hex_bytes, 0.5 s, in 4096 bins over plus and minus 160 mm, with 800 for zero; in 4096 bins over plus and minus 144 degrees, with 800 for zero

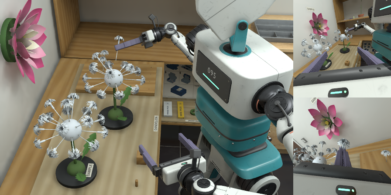R -125 885 1561, -93 19 -30, -13 59 79, 1. L 57 860 903, -39 17 90, 92 0 40, 128. Base. Camera 1924, 1 60 80, 100 -1 0

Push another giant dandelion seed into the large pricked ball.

6E33AC94689C7C8838FFF800800800800800800000800800800
